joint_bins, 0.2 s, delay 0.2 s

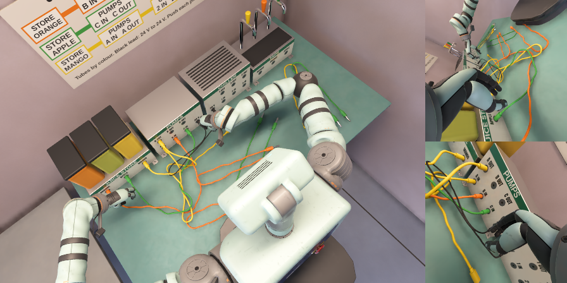R joints 74 54 -62 122 75 -96 89, 490 -99 103, 4 -10 -99, 93 36 0, 20, tips 13 23 104, 18 56 105, 4 55 105. L joints 70 94 -64 106 151 -71 -55, 453 303 148, 12 -1 -99, 0 100 -1, 20, tips 12 -23 105, 18 -55 105, 3 -56 105. Torso joints 212. Base. Camera 47 120 1104, 36 -17 -92, -64 -76 -10

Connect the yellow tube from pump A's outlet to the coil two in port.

126 136 124 136 131 112 162 63 128 128 128 128 128 128 128 128 128 128 128 128 128 128 128 128 62 128 128 128 128 128 128 128 128 128 128 128 128 128
